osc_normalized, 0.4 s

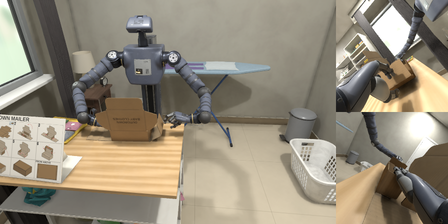R 497 -100 13, -13 54 -83, 1 84 54, 28, tips 49 106 74, 26 143 97, 4 153 102, -17 145 98, -40 123 85. L 492 231 70, 4 -74 -68, -4 68 -74, 37, tips 15 -21 124, 24 -73 125, 7 -73 125, -10 -40 66, -22 -39 59. Base. Camera 1597 385 745, -87 -13 -47, -12 99 -3

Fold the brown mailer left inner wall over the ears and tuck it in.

[0.000, 0.000, 0.000, 0.000, 0.000, 0.000, 0.40, 0.000, 0.000, 0.000, 0.000, 0.000, 0.000, 0.000, 0.000, 0.000, 0.000, 0.000, 0.000, -0.002, 0.014, -0.028, 0.011, -0.225, -0.120, -0.179, -0.010, 0.002, 0.23, 0.000, 0.000, 0.000, 0.000, 0.000, 0.000, 0.000, 0.000, 0.000, 0.000, 0.000, 0.000, 0.000, 0.000, 0.000, 0.000, 0.000, 0.000]
